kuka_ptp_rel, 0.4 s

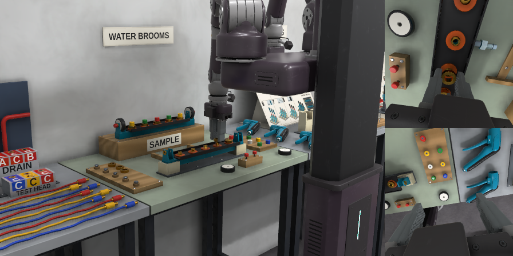R joints 28 29 16 111 0 24 -28, 377 -357 1076, 0 0 -100, 0 -100 0, 94. L joints -38 53 42 65 0 20 129, 384 -66 887, 1 0 -100, 100 1 1, 26. Torso joints 882. Base. Camera -739 1107 1298, 71 -66 -23, -68 -73 0

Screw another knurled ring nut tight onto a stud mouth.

L: PTP_REL {A1 -0.03, A2 1.92, A3 -0.25, A4 -1.33, A5 -0.01, A6 -0.34, A7 0.04}
L: GRIP(0.5)
